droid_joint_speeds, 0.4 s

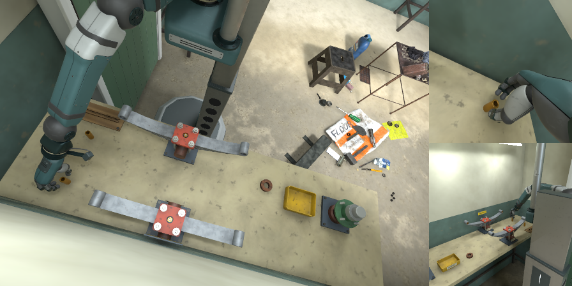R joints -67 83 53 7 0, 325 678 53, 0 0 -100, 38 92 0, 33, tips 15 23 124, 24 72 125, 6 71 125. Torso joints 824. Base. Camera -61 741 866, -9 -41 -91, -95 -24 21

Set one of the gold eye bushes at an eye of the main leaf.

[0.00, 0.06, -0.06, 0.00, 0.00, 0.64, 0.000, 0.000, 0.000, 0.000, 0.000, 0.000, 0.000, 0.000, 0.000, 0.000, 0.000, 0.000, 0.000]
